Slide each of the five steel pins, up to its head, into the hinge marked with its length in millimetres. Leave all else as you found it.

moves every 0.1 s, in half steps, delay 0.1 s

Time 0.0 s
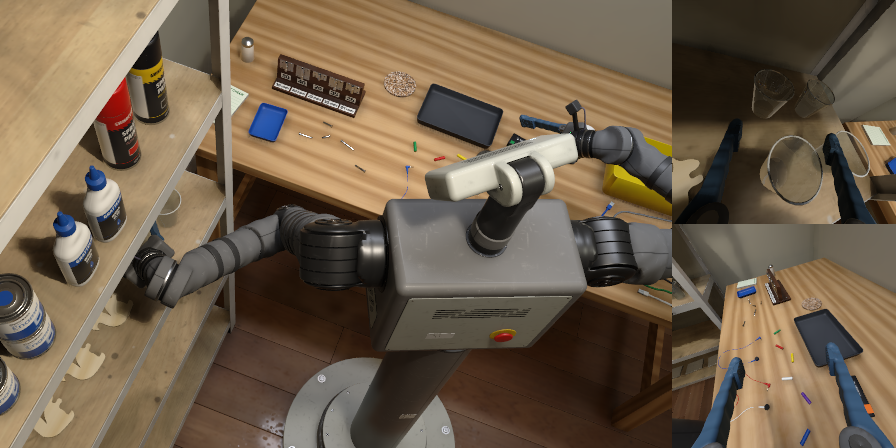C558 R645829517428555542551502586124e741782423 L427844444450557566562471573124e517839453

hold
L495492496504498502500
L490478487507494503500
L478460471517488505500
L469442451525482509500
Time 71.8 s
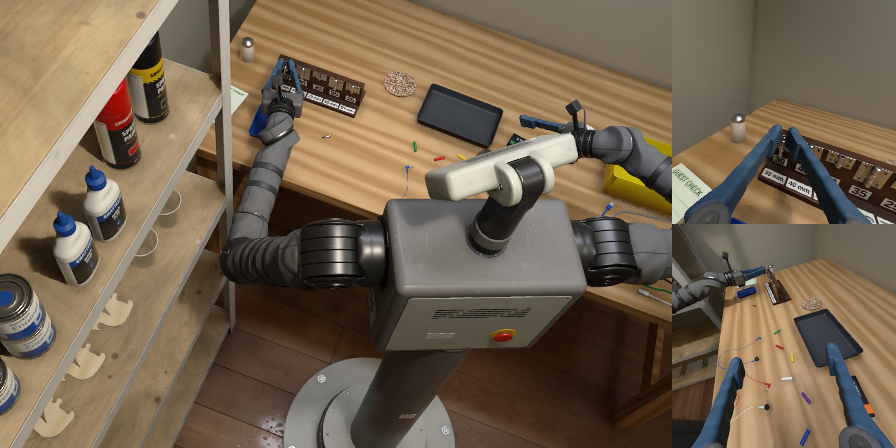C558 R645829517428555542551502586124e741782423 L510845579503510599600500497007e492841432

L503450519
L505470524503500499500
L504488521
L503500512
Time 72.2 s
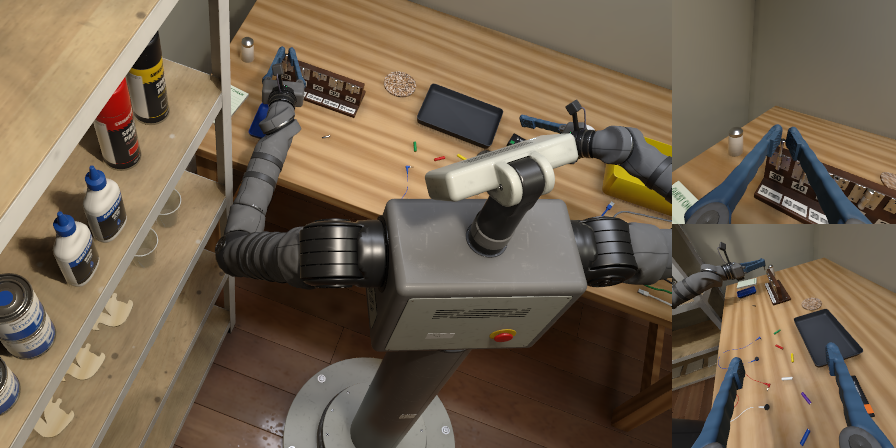C558 R645829517428555542551502586124e741782423 L510837581503509600600499497007e489839435

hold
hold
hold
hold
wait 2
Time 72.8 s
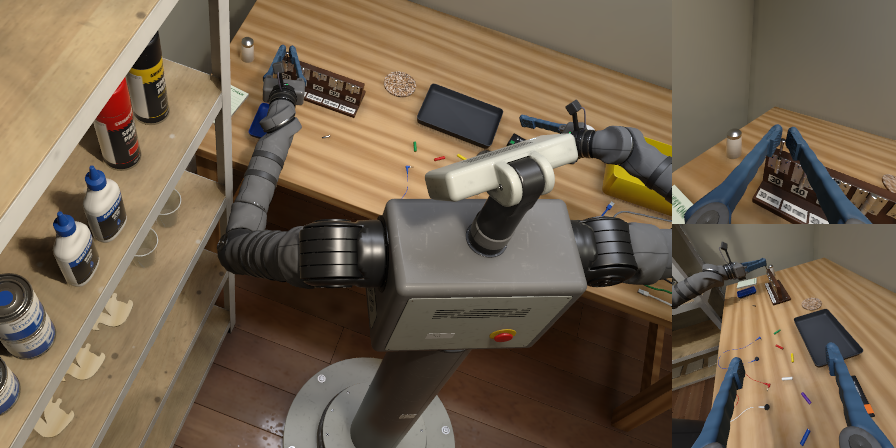C558 R645829517428555542551502586124e741782423 L510837582503509600600499497007e490839436

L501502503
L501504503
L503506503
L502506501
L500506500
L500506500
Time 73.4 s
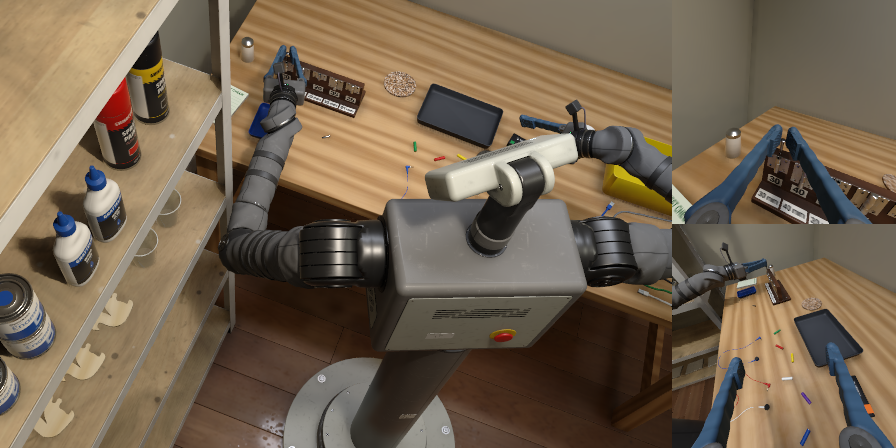C558 R645829517428555542551502586124e741782423 L510838583503509600600499497007e491839436

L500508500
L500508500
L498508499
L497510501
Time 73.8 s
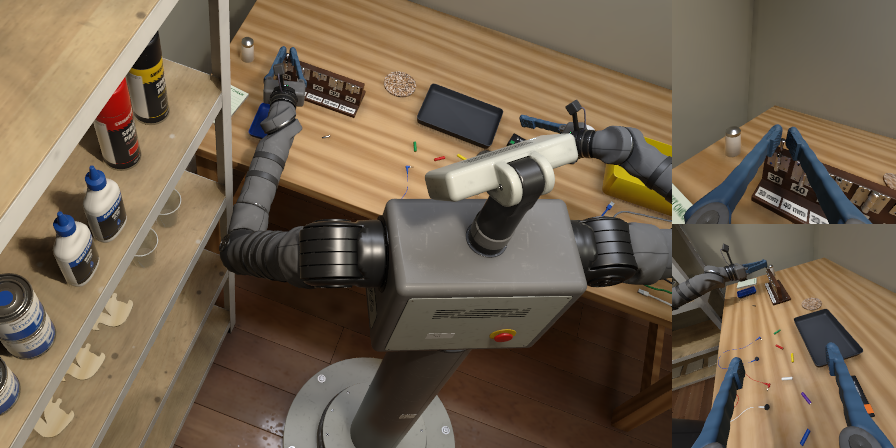C558 R645829517428555542551502586124e741782423 L511839583503508600600499497007e492839436

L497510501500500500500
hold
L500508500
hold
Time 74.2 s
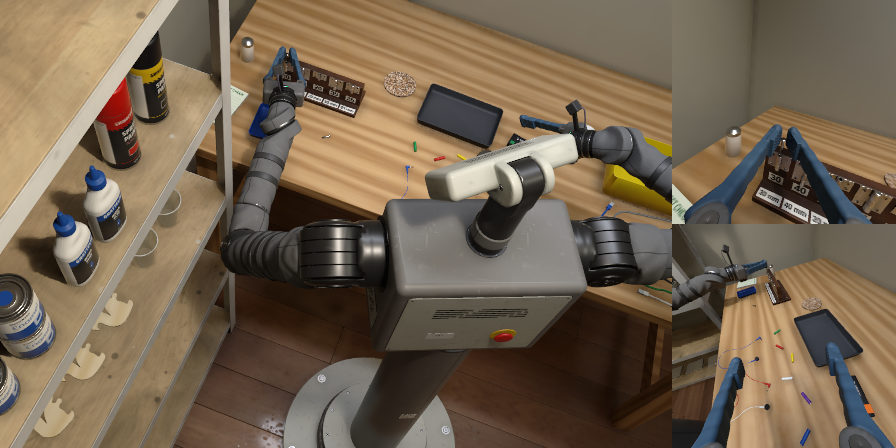C558 R645829517428555542551502586124e741782423 L510840583503508600600499497007e492840436

hold
hold
hold
L500500500
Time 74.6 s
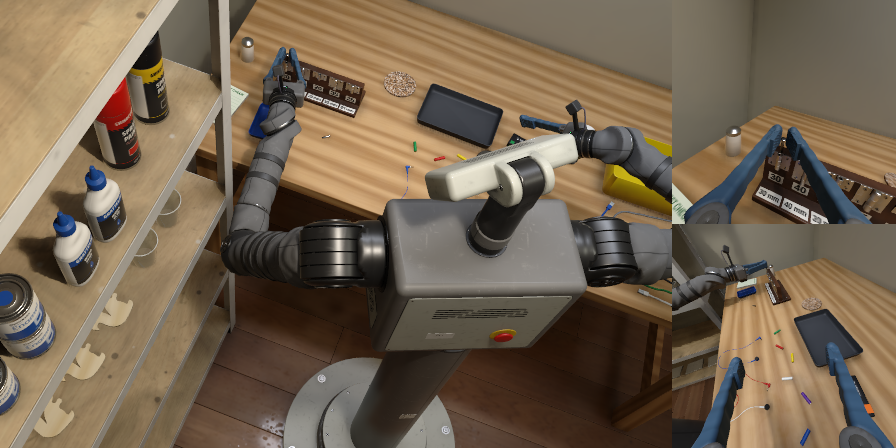C558 R645829517428555542551502586124e741782423 L510840583503508600600499497007e492840436

L500496500e503502499
L500492500
L500488500
L500488500501500498500
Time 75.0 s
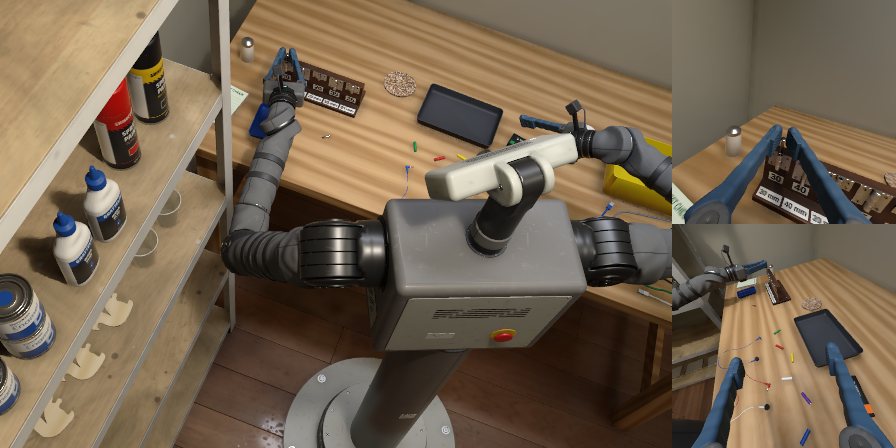C558 R645829517428555542551502586124e741782423 L510840583503508600600499497007e492840436

L500492500500500496500
L499496497
L499498497500500496500
hold
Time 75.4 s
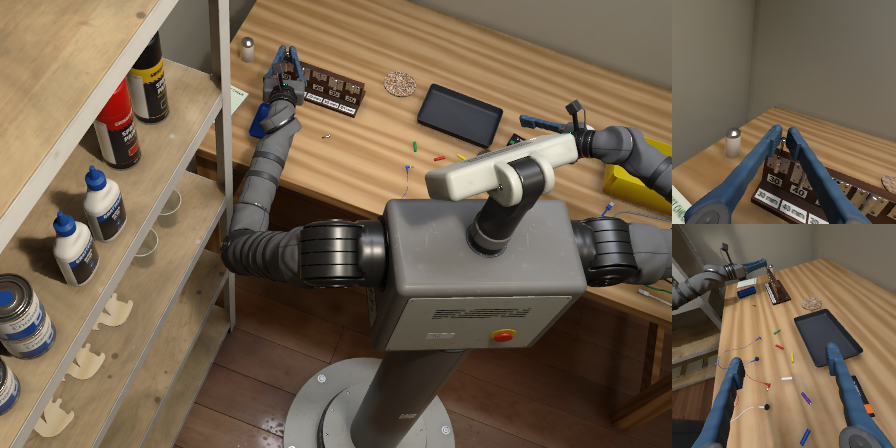C558 R645829517428555542551502586124e741782423 L510838583503508600600497497007e492839436

hold
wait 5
L500502500
L499506502
L499508502
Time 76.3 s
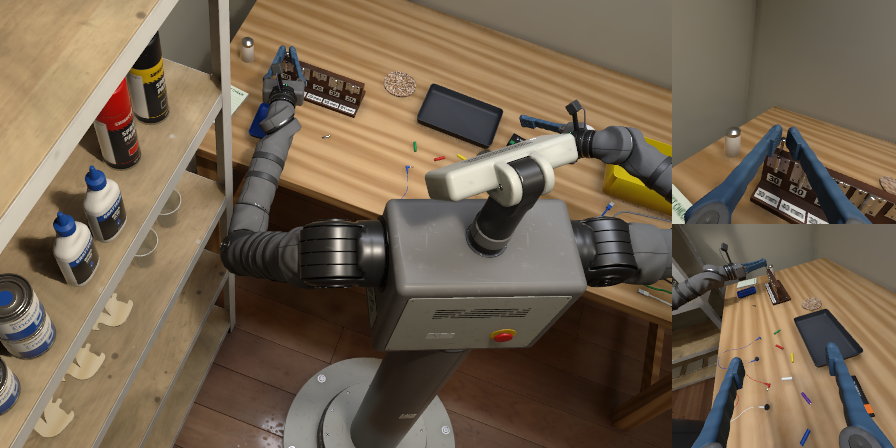C558 R645829517428555542551502586124e741782423 L510838583503508600600496497007e492840436

L499508502
L499506502
hold
L499504502
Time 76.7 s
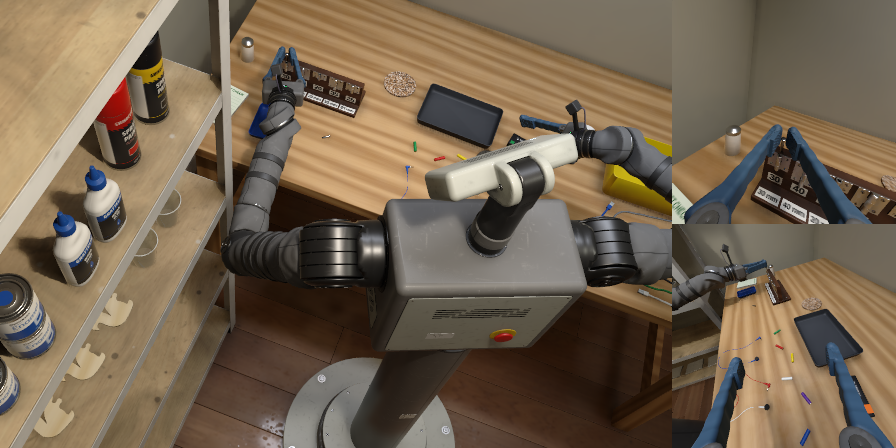C558 R645829517428555542551502586124e741782423 L510839583503508600600496497007e492840436

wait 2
L500502500
hold
L499502497
L501502498
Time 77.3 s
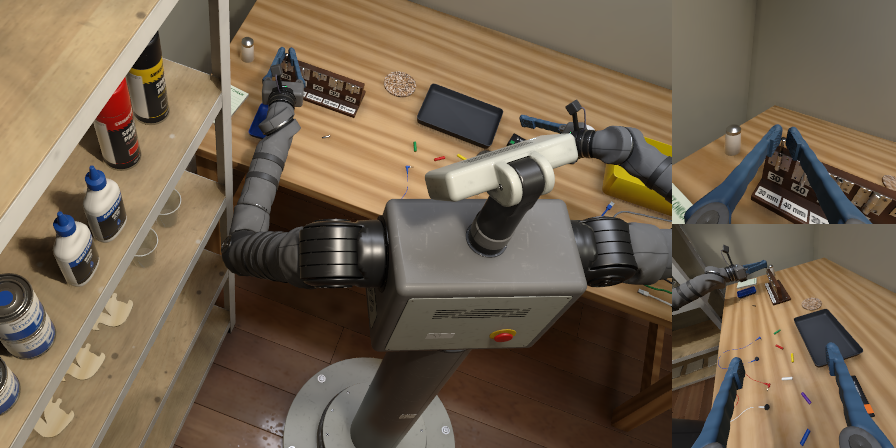C558 R645829517428555542551502586124e741782423 L510840583503508600600496497007e493840436

L501502498
L503502499
hold
L502504501
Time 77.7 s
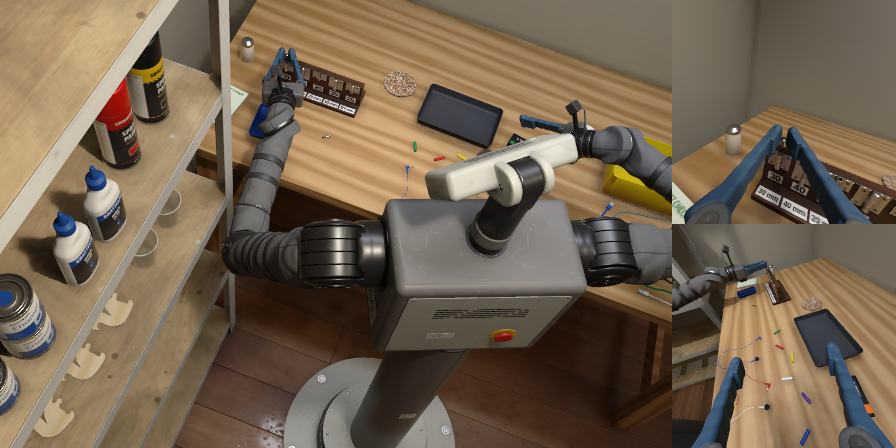C558 R645829517428555542551502586124e741782423 L510840583503508600600496497007e493840436

hold
hold
L498504504
L499504502
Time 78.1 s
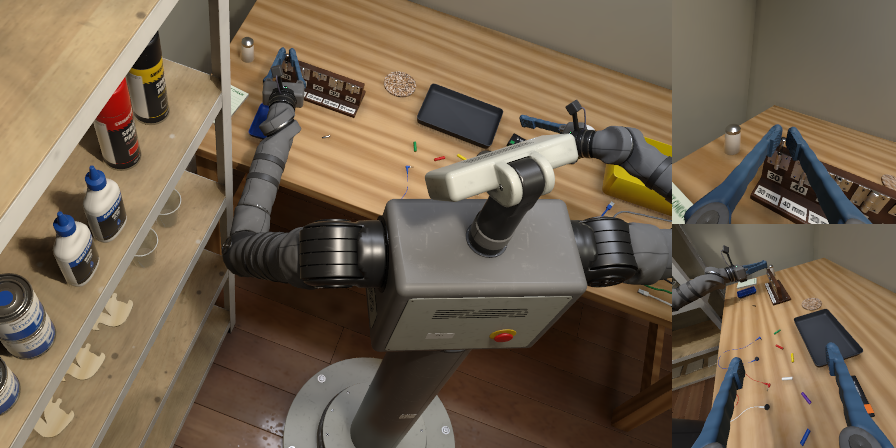C558 R645829517428555542551502586124e741782423 L510840583503508600600496497007e493840436

hold
L500506500
L500508500
hold
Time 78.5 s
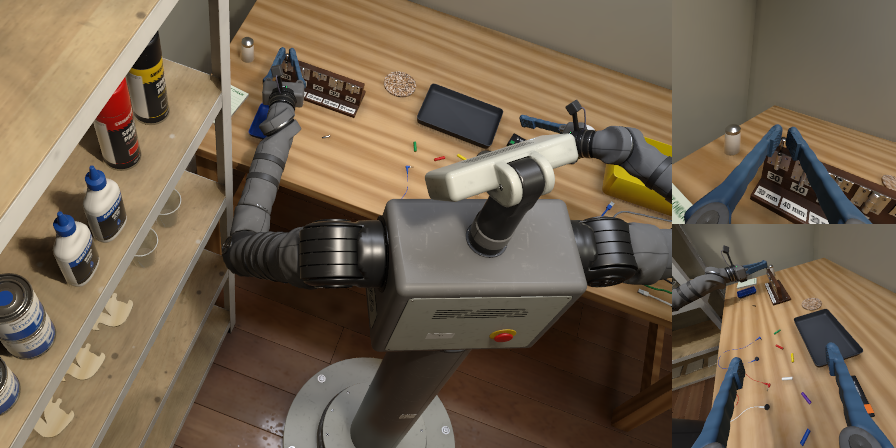C558 R645829517428555542551502586124e741782423 L510840583503508600600496497007e493840436

L498508499
hold
hold
hold
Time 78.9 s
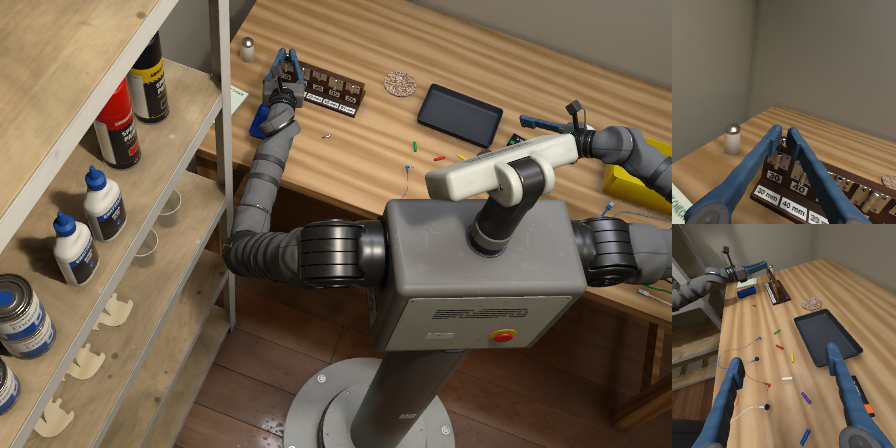C558 R645829517428555542551502586124e741782423 L510840583504508600600496497007e493840436

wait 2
L500500500
L500496500
L500492500
L499488502
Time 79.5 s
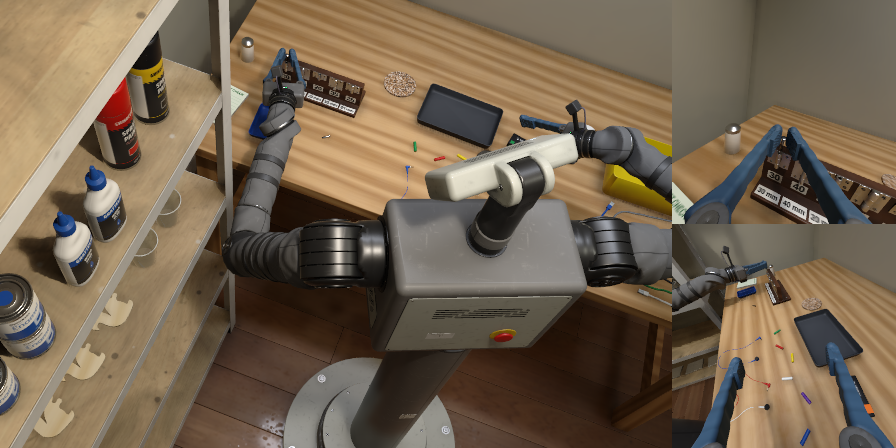C558 R645829517428555542551502586124e741782423 L510840583503508600600496497007e493840436

L500488500502500501500
L500492500501500503500
L501496498
L501498498501500503500
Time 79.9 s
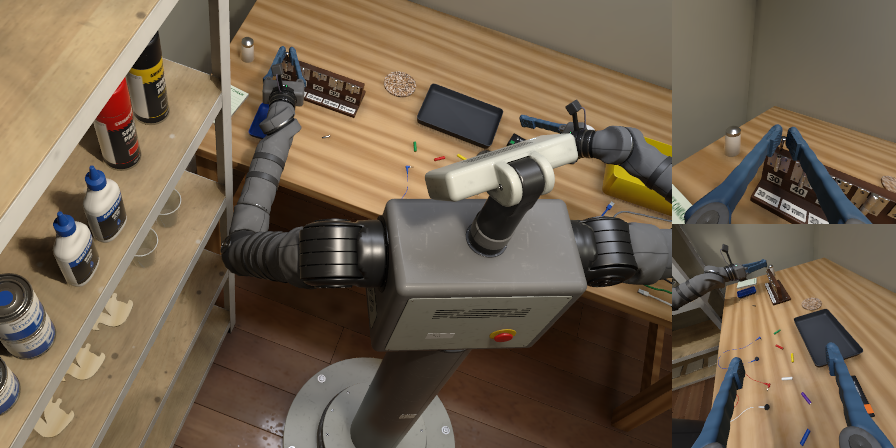C558 R645829517428555542551502586124e741782423 L510839583503508600600497497007e492840436

hold
hold
L500500500502500501500
hold
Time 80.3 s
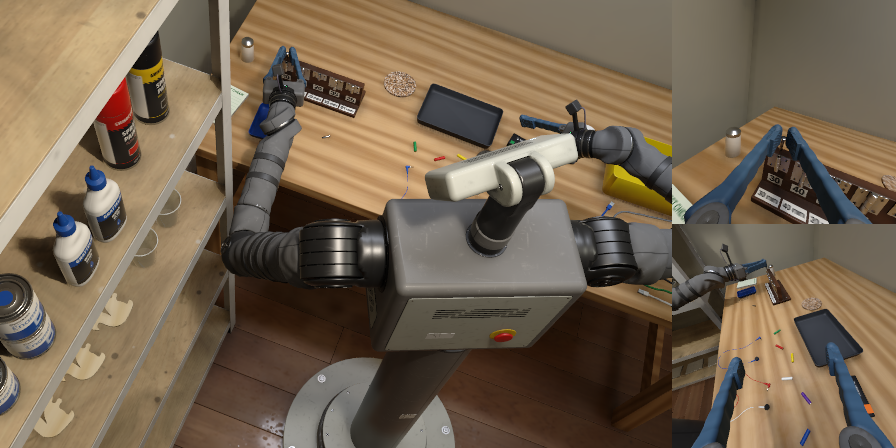C558 R645829517428555542551502586124e741782423 L510839583503507600600498497007e492840436

hold
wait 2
L500496500503500499500
L499494502506500496500
L501496503508500497500
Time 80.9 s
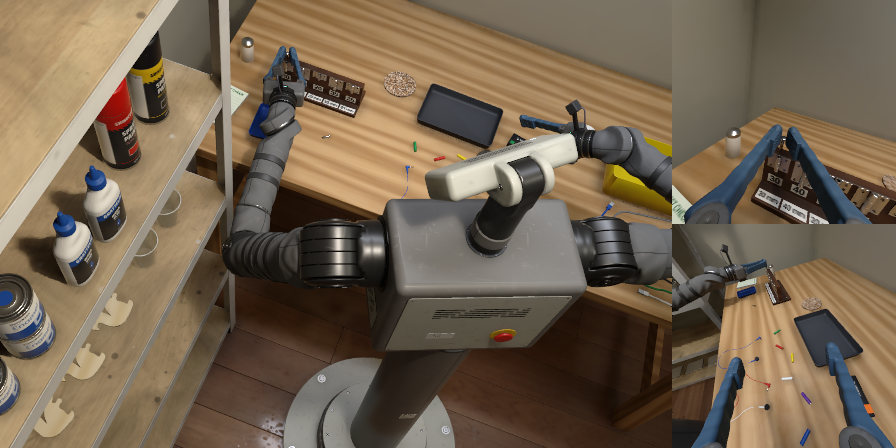C558 R645829517428555542551502586124e741782423 L510838583503506600600498497007e493840436

L501498503508500497500
hold
hold
hold
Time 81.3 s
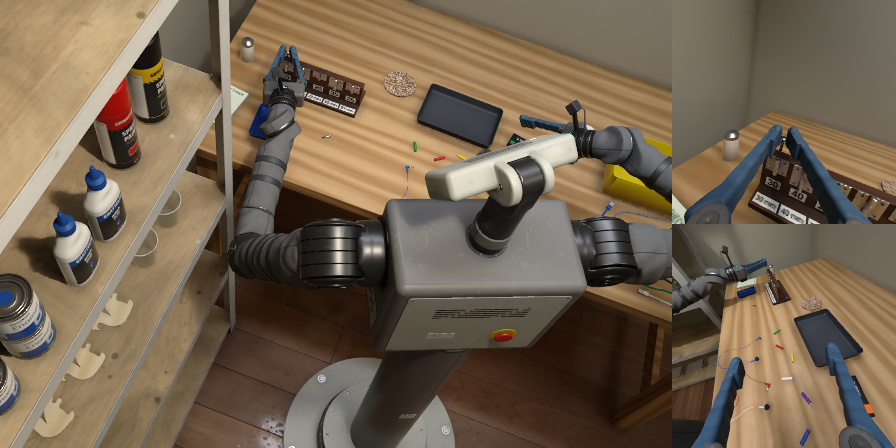C558 R645829517428555542551502586124e741782423 L510838583504502600600496497007e496842435

hold
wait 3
L500500504
L501502507
hold
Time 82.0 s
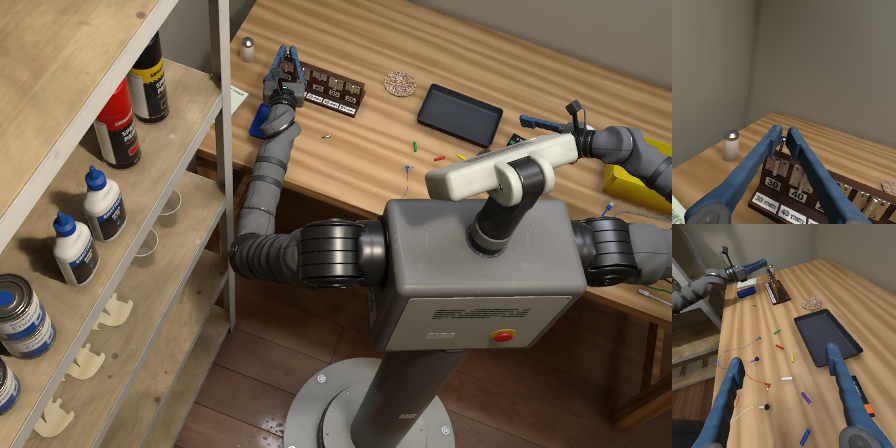C558 R645829517428555542551502586124e741782423 L510838583503502600600496497007e496842435

L500500504
L501500503
L501502503
hold
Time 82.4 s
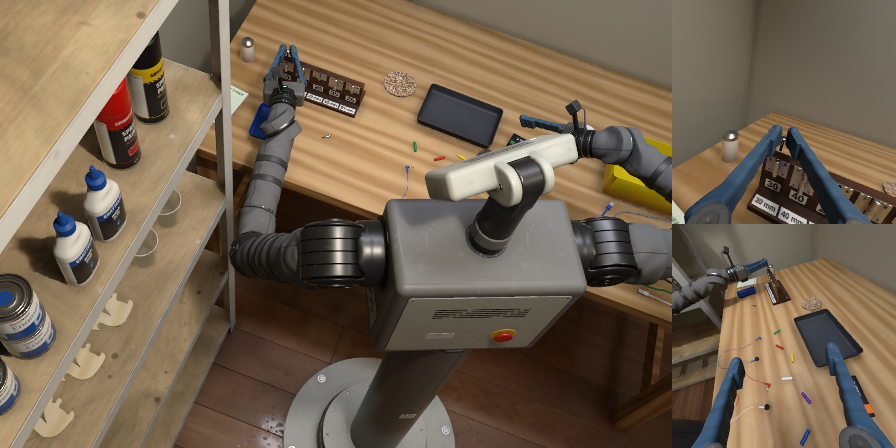C558 R645829517428555542551502586124e741782423 L510838584503502600600496497007e497842436

L499504502
hold
L498502499
hold
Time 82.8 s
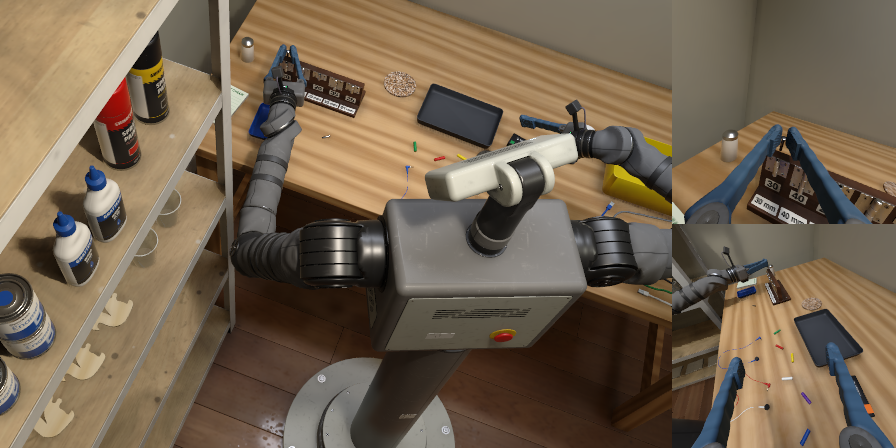C558 R645829517428555542551502586124e741782423 L511839584503502600600496497007e497842436

L499502497
hold
L501502498
L503502499
hold
